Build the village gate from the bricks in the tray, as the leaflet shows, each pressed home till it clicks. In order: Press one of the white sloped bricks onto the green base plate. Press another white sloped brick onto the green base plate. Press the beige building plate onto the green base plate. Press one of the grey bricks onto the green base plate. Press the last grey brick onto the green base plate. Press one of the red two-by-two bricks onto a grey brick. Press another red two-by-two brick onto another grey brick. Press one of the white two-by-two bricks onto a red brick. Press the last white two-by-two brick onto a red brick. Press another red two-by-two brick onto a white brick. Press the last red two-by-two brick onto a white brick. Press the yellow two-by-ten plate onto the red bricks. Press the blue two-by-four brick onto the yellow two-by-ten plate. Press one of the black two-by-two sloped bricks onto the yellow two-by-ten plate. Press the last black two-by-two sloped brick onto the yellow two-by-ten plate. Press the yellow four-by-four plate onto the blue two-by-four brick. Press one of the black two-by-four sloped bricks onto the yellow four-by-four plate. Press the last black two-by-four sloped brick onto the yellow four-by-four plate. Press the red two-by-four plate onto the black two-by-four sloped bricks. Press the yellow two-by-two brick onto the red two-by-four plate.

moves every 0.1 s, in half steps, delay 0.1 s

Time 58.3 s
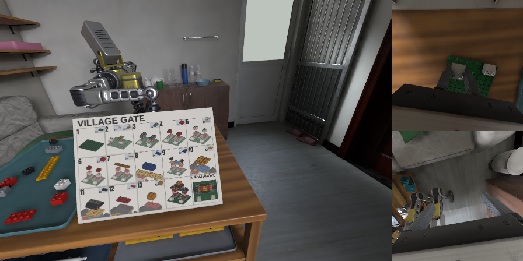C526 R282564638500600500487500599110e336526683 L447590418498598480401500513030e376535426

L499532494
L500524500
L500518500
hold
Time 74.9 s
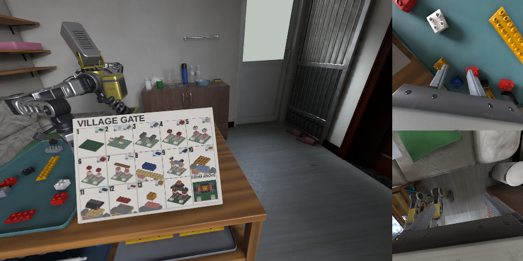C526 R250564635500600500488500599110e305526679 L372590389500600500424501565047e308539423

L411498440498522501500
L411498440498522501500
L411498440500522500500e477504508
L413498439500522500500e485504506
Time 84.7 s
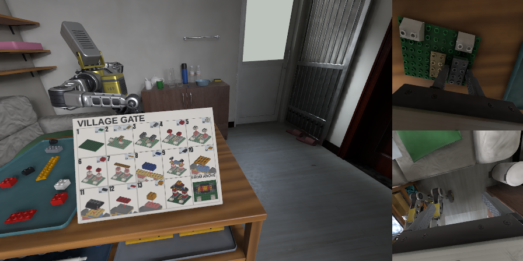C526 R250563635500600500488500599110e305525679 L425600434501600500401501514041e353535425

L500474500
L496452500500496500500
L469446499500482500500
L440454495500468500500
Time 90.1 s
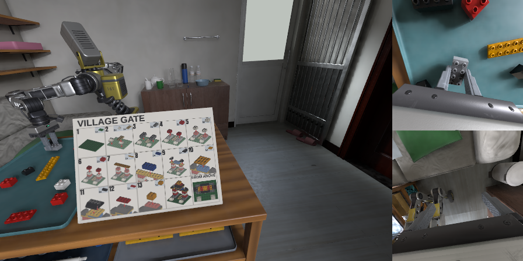C526 R250564635500600500488500599110e305526679 L316595426500600499494499400030e257543468

L606484504500536500500
L611494506502538499500
L610498504502540499500e581510404
L610498504499540498500
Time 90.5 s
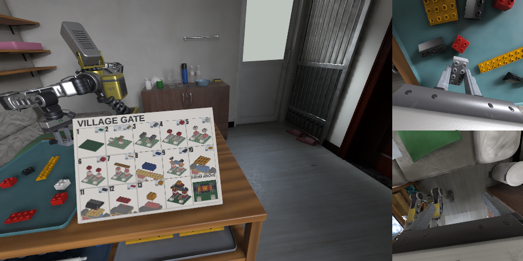C526 R250564635500600500488500599110e305526679 L336591427499600500469500405030e268542449

L610498504499540498500
L610498504499540498500
L612498503499540498500
L611498506500540500500
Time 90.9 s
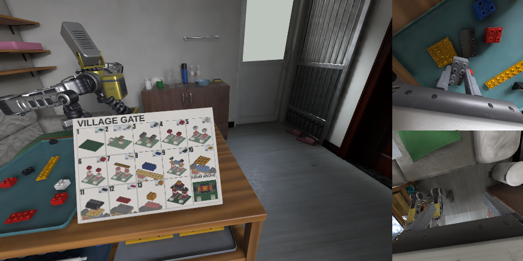C526 R250564635500600500488500599110e305526679 L360591427500600500443500418030e288542431

L611498506500540500500
L610498504499540498500
L610498504499540498500
L610498504499538498500
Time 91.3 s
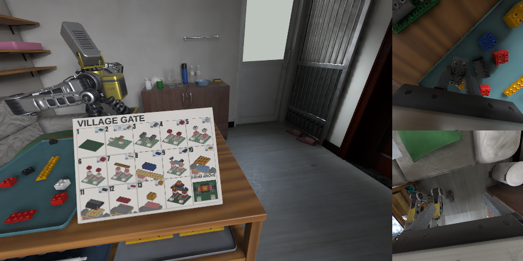C526 R250564635500600500488500599110e305526679 L383590428499600500422500438030e312539422

L610498504499538498500
L610498504499540498500
L610498504499540498500
L610498504499538498500
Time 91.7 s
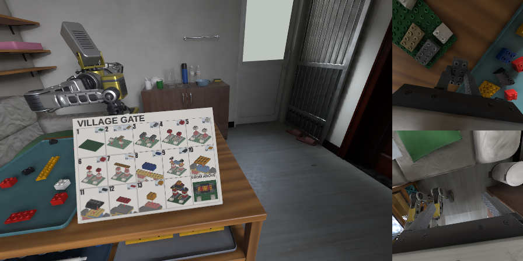C526 R250564635500600500488500599110e305526679 L407590429500600500407500463030e335535421

L609498502499538498500
L608500503499540498500
L605500503499538498500e600486551
L598498502499534498500
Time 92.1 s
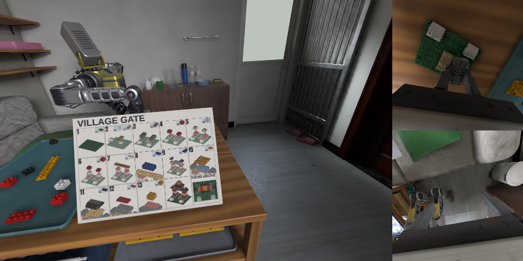C526 R250564635500600500488500599110e305526679 L430590430500600500400500491030e358533427

L578496500499528498500
L555500499499520498500
L529500498499510498500
L509500500
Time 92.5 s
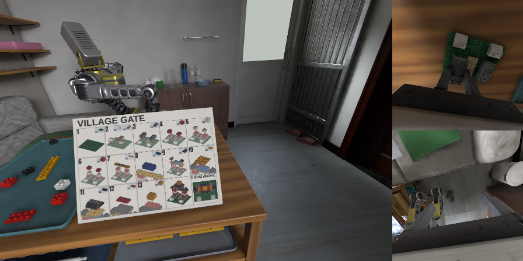C526 R250564635500600500488500599110e305526679 L447589431500600500401500511031e375531439

hold
hold
L500516500501500502500
L500532500
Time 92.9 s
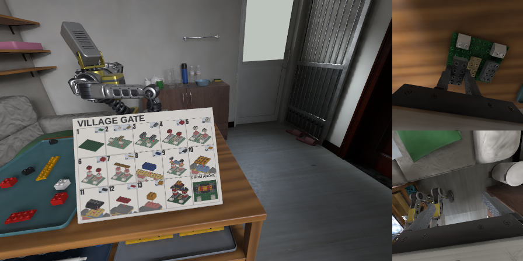C526 R250564635500600500488500599110e305526679 L448589431501600500401501513031e376531440

L500536500
L499530498500502500500
L500524500
L500518500
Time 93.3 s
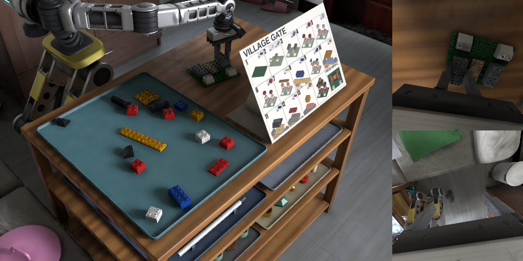C542 R236686630500600500430500572110e252649698 L516718588500600500413500451031e454657552

L500508500
hold
hold
L500502500
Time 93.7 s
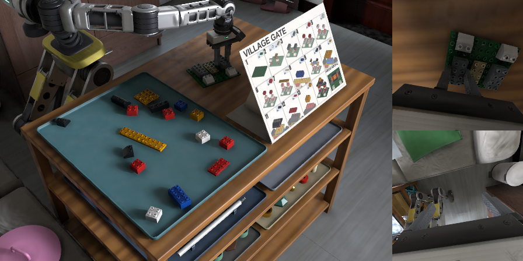C542 R236686630500600500430500572110e252649698 L516721588500600500413500451031e454658552

L500506500
L500510500
L500512500
L500516500
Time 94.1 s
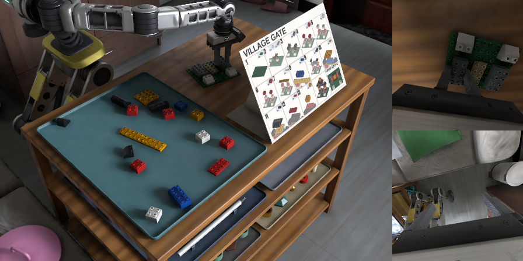C542 R235686630500600500430500572110e252649698 L516722588500600500413500451031e454658552

L500524500
L500534498
L500540498
L500536498
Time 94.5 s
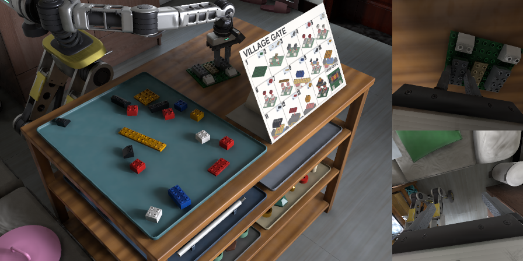C542 R235687630500600500430500572110e252649698 L516723588500600500413500451031e454658553

hold
hold
L500518498500500500500
L500504498
L500500498
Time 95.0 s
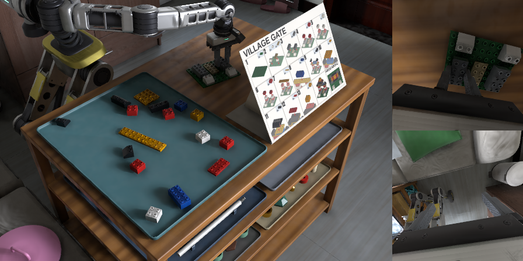C542 R235687630500600500430500572110e252649698 L516723588500600500413500451030e454658553

L500500500500500500510
hold
hold
hold
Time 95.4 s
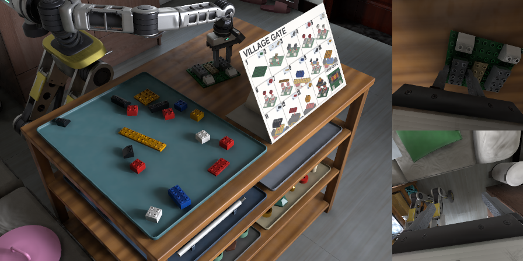C542 R236686630500600500430500572110e252649698 L516723587500600500413500451040e454658552

L500496500
L500474500
L497452494500502500500
L482444465500510500500
L466450435500520500500
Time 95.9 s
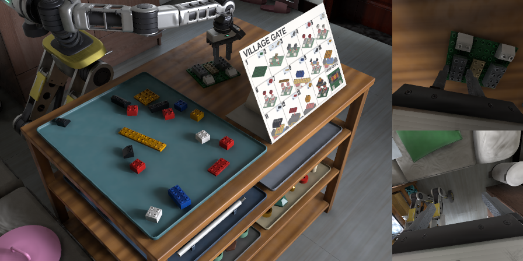C542 R236686630500600500430500572110e252649698 L516717587500600500413500451040e454656551

L455468411500526500500
L450486403500526500522
L449498398500526502500
L449500398502528502500
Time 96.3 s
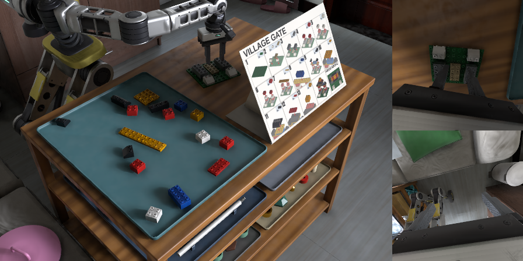C542 R236686630500600500430500572110e252649698 L508710570501600500406501466055e447654531

L449502400500528500500
L449502400500526500500
L449502398500526502500
L449502398500526502500
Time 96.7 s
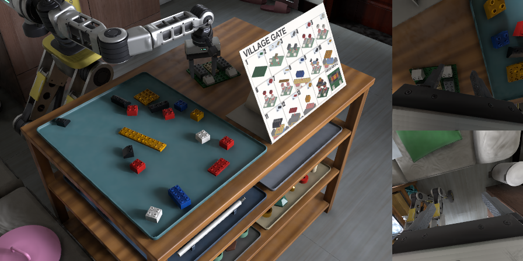C542 R236686630500600500430500572110e252649698 L497710549501600501401501486062e434658512

L449502400500526502500
L449502400500526502500e429522454
L449502398500526502500
L449504398500526500500
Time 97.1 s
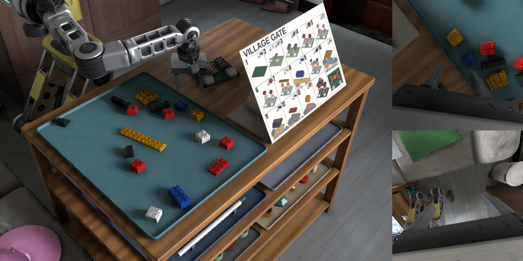C542 R236686630500600500430500572110e252649698 L486710527501600501400500505062e419662501

L449502398498528500500
L449502400498528500500
L449502400500526502500
L449502398500526502500e441514486
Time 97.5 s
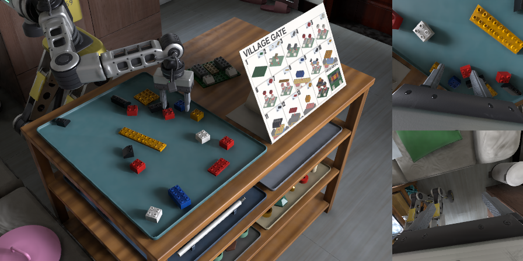C542 R236686630500600500430500572110e252649698 L475711506501600500403501525062e404665494

L449502398500526500500e447512489
L449502400500526500500
L449502400500526502500
L451502401498526500500
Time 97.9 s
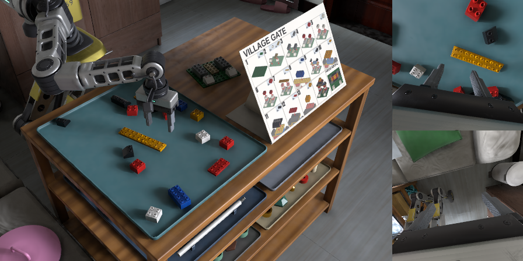C542 R236686630500600500430500572110e252649698 L464711484501600501410500543062e392667491

L452502405498526500500
L455502413500524500500
L465502431500518500500
L476502450498512500500
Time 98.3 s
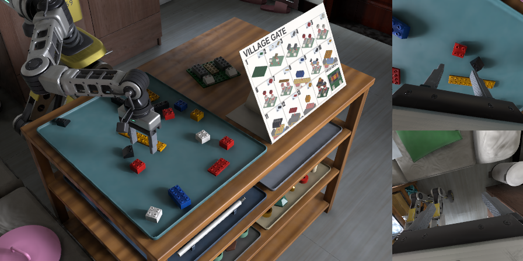C542 R236686630500600500430500572110e252649698 L453712464501600501420500559062e387665491

L487500474498506500500
hold
hold
hold
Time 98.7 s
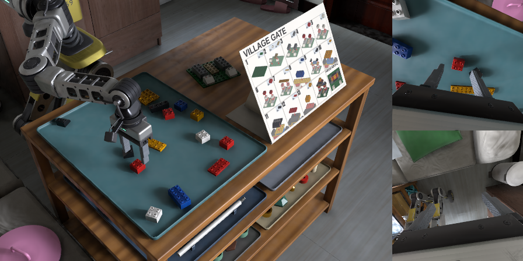C542 R236686630500600500430500572110e252649698 L450712458501600500423500564062e386665490

L502524502500502502500
L499546504
L500552502
L500542502
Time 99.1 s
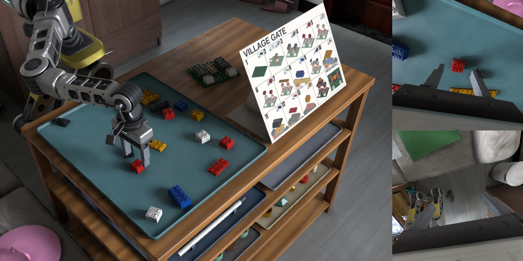C542 R236686630500600500430500572110e252649698 L450717458500600500424500565062e386666491

L500530500
L500520500
L500510500
L500506500
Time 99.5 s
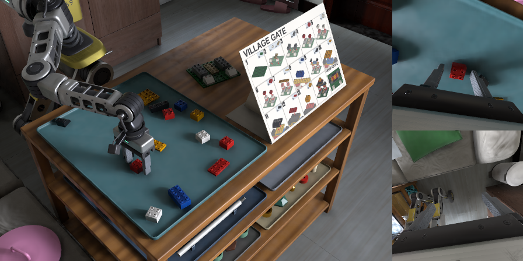C542 R236686630500600500430500572110e252649698 L450724458500600500424500565062e386669491

Le500508502
hold
hold
L500500500500500502460
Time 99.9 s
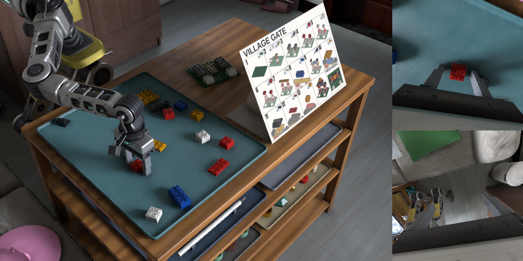C542 R236686630500600500430500572110e252649698 L450724458500600500424500565062e386670491

L500500500500500502460
L500500500500500500460
L500500500500500500469
hold
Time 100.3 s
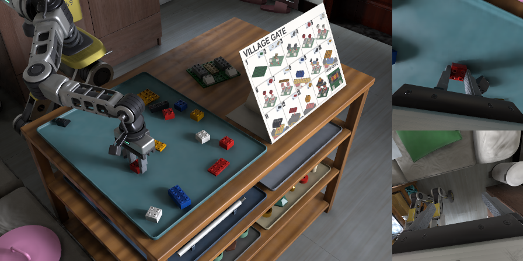C542 R236686630500600500430500572110e252649698 L450724458499600500424500565031e386670491

hold
L501474504500498500500
L504452515500492500500
L518452549500484500500
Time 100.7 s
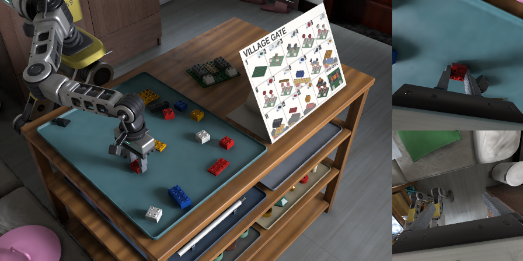C542 R236686630500600500430500572110e252649698 L450723458499600500423499564031e386669491

L532468581500476500500
L539482600500470500500
L540490606500468500500
L540494608502468500500e528506504
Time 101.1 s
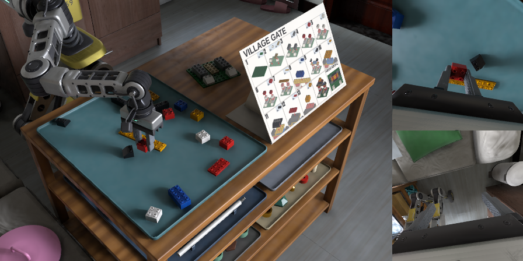C542 R236686630500600500430500572110e252649698 L456715473500600499414500551031e386667491

L542496609502468500500e533510506
L542496609502468500500
L540494608500468500500
L540494606500470498500
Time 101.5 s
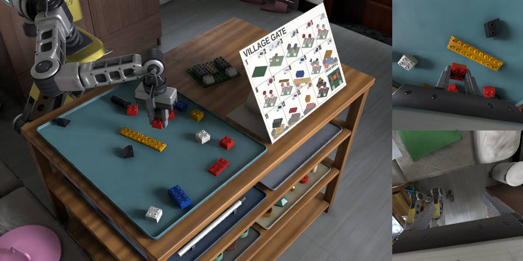C542 R236686630500600500430500572110e252648698 L465714496499600499404500529031e393668492

L540494606502470498500
L542494609502468500500
L540496608500468500500
L540496606500468500500
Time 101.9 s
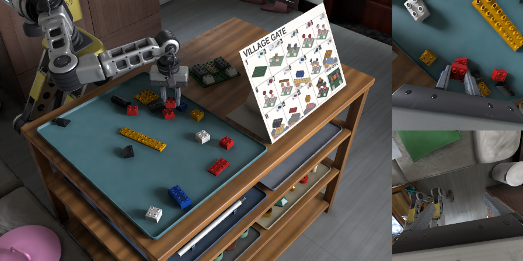C542 R236686630500600500430500572110e252648698 L473712519500600499400500507031e406665495

L540494606502470500500
L542494607502470500500
L542494607500468500500
L540496606500468498500
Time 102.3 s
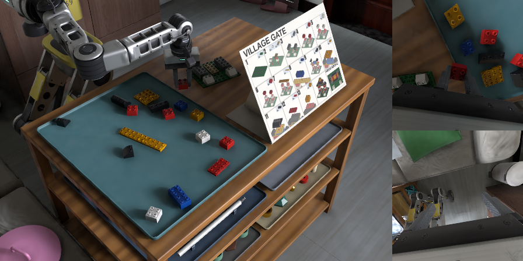C542 R236686630500600500430500572110e252648698 L482711542500600500401500484031e422661503

L540494606500470498500
L539494602502470500500
L534496593502472500500
L527498572500478498500
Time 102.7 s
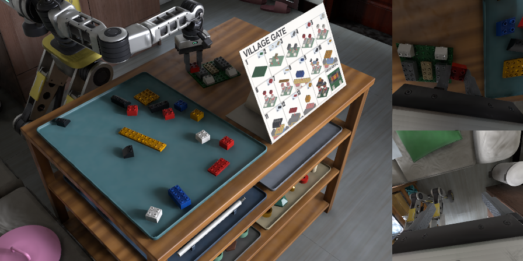C542 R236686630500600500430500572110e252648698 L491710564500600500408500461031e437656516

L519496551500486498500
L510498528500492500500
hold
hold
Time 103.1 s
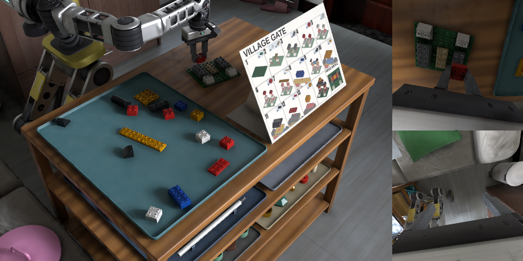C542 R236686630500600500430500572110e252648698 L495710576500600500413500451031e444654525

L500500498
hold
hold
L502510500
L502520498502502498500
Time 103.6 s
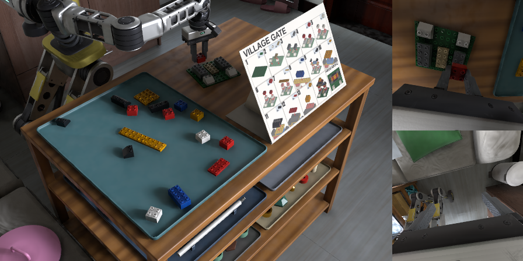C542 R236686630500600500430500572110e252648698 L495710576500600500413500450031e444654525

L502528498
L500528498
L500524502
L500516502
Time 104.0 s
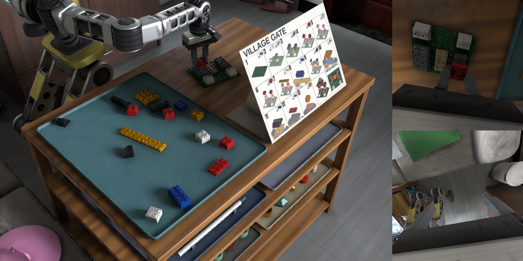C542 R236686630500600500430500572110e252648698 L495715576501600501413501451031e444655525

L500508500
hold
hold
hold
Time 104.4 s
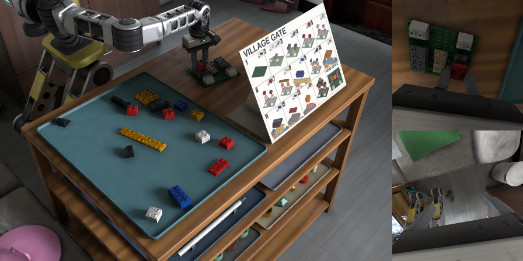C542 R236686630500600500430500572110e252648698 L495717576501600501413501451031e444656525

L500504500
L500506500
L500510500
L500512500
L500518500
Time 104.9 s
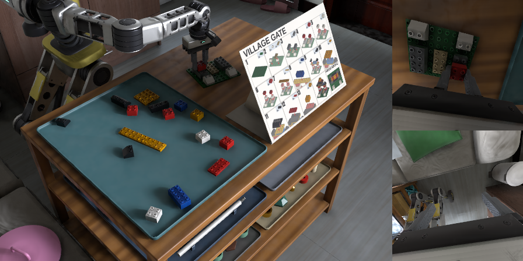C542 R236686630500600500430500572110e252648698 L495718576501600501413501451031e444656525

L500526500
hold
hold
hold
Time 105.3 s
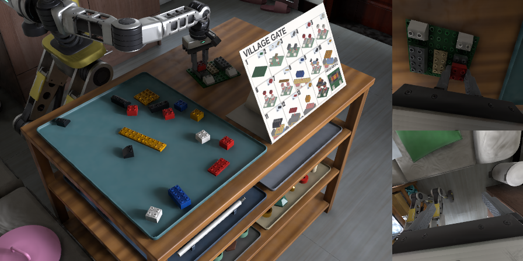C542 R235687630500600500430500572110e252648698 L495718576501600501413501451031e444656526

L500510500
L500490498
L500476500
L500464500
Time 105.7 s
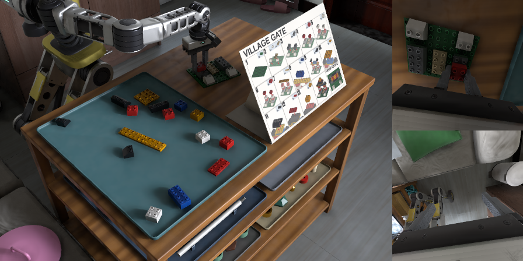C542 R236686630500600500430500572110e252648698 L495719576501600500413501451031e444656525

L500466500
L502470500
L500478502498500500500
L498486502
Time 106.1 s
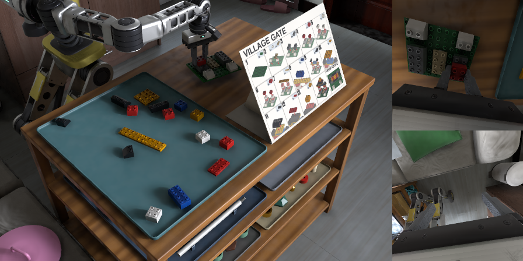C542 R236686630500600500430500572110e252648698 L495712576501600501413501451031e444655525

L498494502498500502500
L500498500
hold
hold
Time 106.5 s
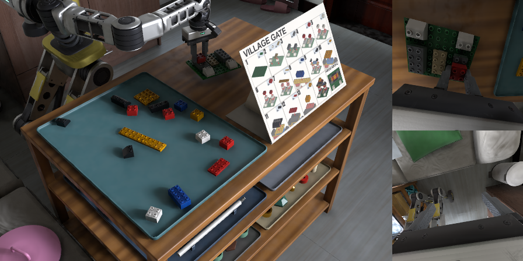C542 R236686630500600500430500572110e252648698 L495710576500600499413499451031e444654526

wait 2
L500508500502498498500
L500518500
L500526498502500498500
L500526500
